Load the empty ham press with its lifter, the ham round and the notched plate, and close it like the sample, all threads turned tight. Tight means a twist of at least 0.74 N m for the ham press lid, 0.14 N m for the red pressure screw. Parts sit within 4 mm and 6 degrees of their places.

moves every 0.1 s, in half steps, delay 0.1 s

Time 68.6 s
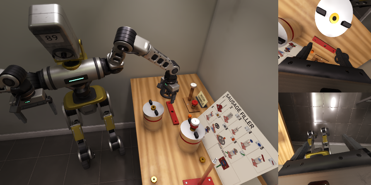C542 R391635359500600500407500464110e320592358 L542672423499600499459500591079e487573410

L589538540501576498500e588544522
L590540538501576498500e582552522
L590540538501574498495e578556527
L590538538500574500500e574560532
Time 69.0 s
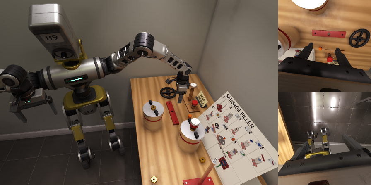C542 R391635359500600500407500464110e320592358 L564681432499600500520500598069e510585417

L588538538500574500500e570568530
L588540538499574497500e565574532
L587542537499574497496e562582538
L579548534500568500500e552590536
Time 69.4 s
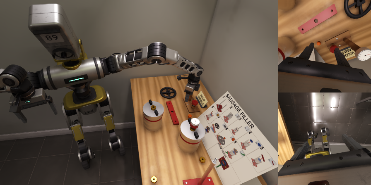C542 R392635359500600500407500464110e320592358 L583689441499600500568500574065e524601424

L569552527500556500500e545592538
L542548514499534497500e527562528
L514536503499512497500
L501518496
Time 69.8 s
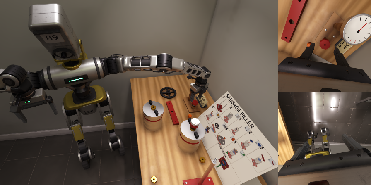C542 R392635359500600500407500464110e320592358 L594699446499600500588501547065e531615430

hold
L500502500
hold
hold
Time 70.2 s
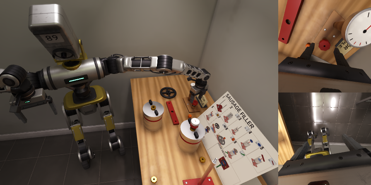C542 R392635359500600500407500464110e320592358 L594701446500600500588500547065e531615430

hold
hold
L499514497500500500495
L499526497e502526490
L500532500
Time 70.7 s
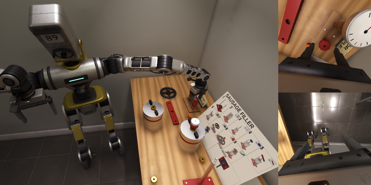C542 R391635359500600500407500464110e320592358 L594702445500600500588500547060e531618429

L500530500
L500518500
L500506500500500500466
L500502500
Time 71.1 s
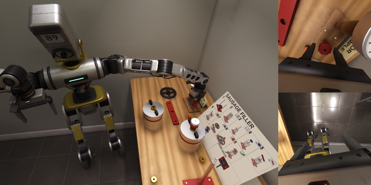C542 R392635359500600500407500464110e320592358 L594707445500600500588500547045e531621429

L500504500
hold
hold
hold
Le497516486
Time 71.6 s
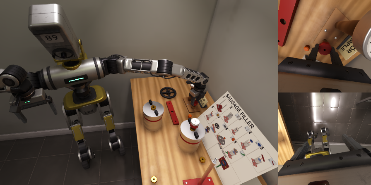C542 R391635359500600500407500464110e320592358 L594707445500600500588500547038e531621429

Le494528476
Le493536474
Le494534478
L500502500e495532481
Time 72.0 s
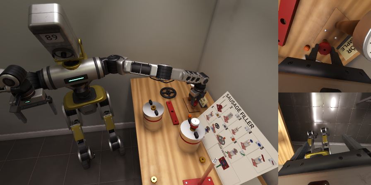C542 R391635359500600500407500464110e320592358 L594707445500600500588501547038e530625425

L500488500e494514483
L500470500
L500438500
L500412500
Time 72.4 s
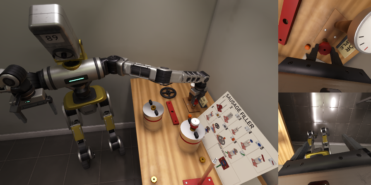C542 R392635359500600500407500464110e320592358 L594703445500600500588500547038e529628422

L494398489500490500500
L485400473500480500500
L470418447500462500500e464446451
L457440425500444500500
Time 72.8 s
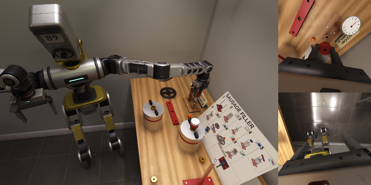C542 R392635359500600500407500464110e320592358 L591681439500600500580500560038e524615415

L448454415500432500500
L442462414499428502500
L432464421499424502500
L425462429499420502500e422482436
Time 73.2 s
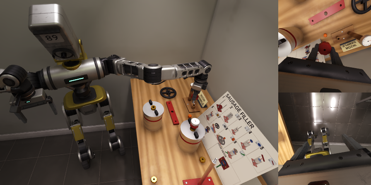C542 R392635359500600500407500464110e320592358 L580673424500600500546500589038e514611403

L417460439499418502500e417480443
L411458449499416502500e413484448
L405460462499416502500e409490453
L402460471500416500500e406492460
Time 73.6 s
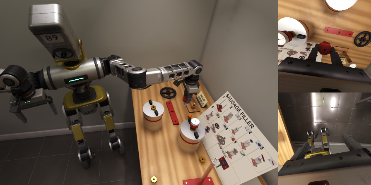C542 R392635359500600500407500464110e320592358 L562664411500600500487500599038e496607390

L397466483500414500500e404498466
L393474492499416502500e405502473
L392486506499420502500e411510480
L393496520501424503500e414522483
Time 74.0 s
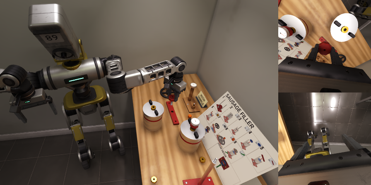C542 R392635359500600500407500464110e320592358 L540657408501600499432501573038e475607382

L411504523501436503500e448574479
L432510518501452503500e478618478
L445516514501462503500e497626486
L457520511499472502500e501600498
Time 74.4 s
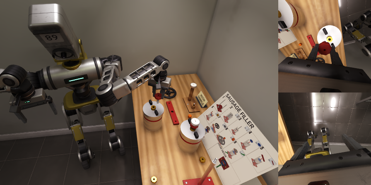C542 R392635359500600500407500464110e320592358 L521659412500600500406500535038e462627378

L477528508e504574501
L496528505
L502516501502500501500
hold
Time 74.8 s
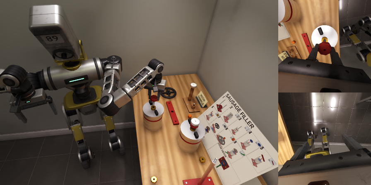C542 R392635359500600500407500464110e320592359 L518663413500600499404500529038e462637378

L500500500
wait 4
L500502500
L500506500
L499508502
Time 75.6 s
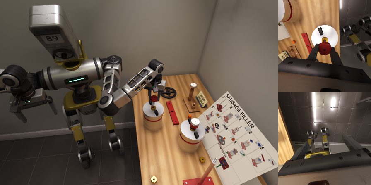C542 R392635359500600500407500464110e320592359 L518664413500600500404500529038e462638378

L499510502
L500510500e501514503
L500510500e503514503
L500510500e501512503
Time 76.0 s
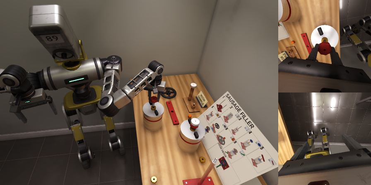C542 R392635359500600500407500464110e320592358 L518666413500600500404500529038e462640378

L499510502e501510503
L500510500e501510503
L500510500e501512503
L498510499e500512504
